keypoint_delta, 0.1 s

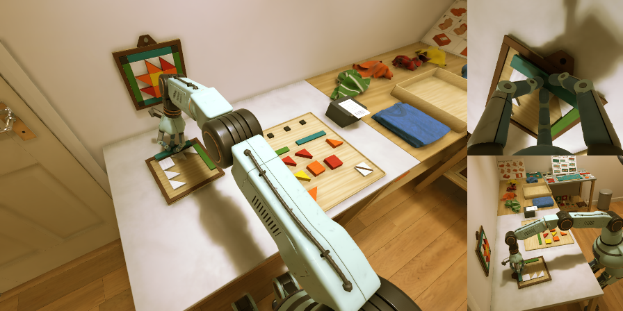R -241 616 560, -20 97 -16, 80 25 54, 14, tips 0 -12 145, 15 6 146, -15 7 146. Base. Camera 664, 0 77 64, 100 0 0

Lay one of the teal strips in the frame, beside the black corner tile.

R500501501510504508487497493t500500500i493499497m507499497 B500500500
